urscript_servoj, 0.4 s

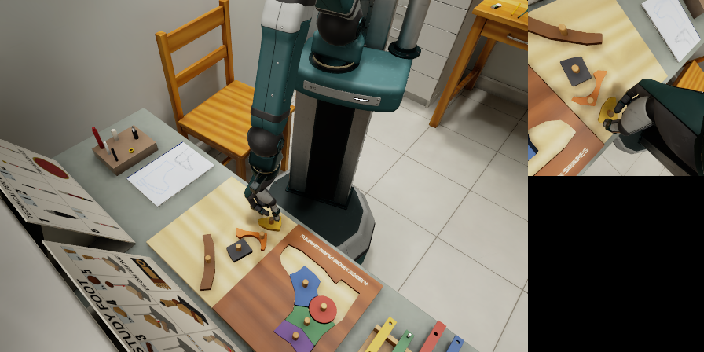R joints 7 39 122 18 96, 470 -17 50, 13 59 -80, -17 -78 -60, 2, tips 18 35 124, 19 59 108, 6 43 74. Torso joints 629. Base. Camera 975 164 814, -61 -25 -75, -38 93 0
servoj([0.1210, 0.6891, 2.1341, 0.3184, 1.6688])
rq_move(251)
set_thumb([0.018, 0.035, 0.124])
set_index([0.019, 0.059, 0.108])
set_middle([0.006, 0.043, 0.074])
set_torso([0.629])
set_base([0.000, 0.000, 0.0000])

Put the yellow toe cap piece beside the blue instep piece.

servoj([0.1204, 0.7340, 2.1224, 0.2838, 1.6701])
set_thumb([0.017, 0.035, 0.125])
set_middle([0.006, 0.044, 0.075])
set_base([0.000, 0.000, -0.0001])
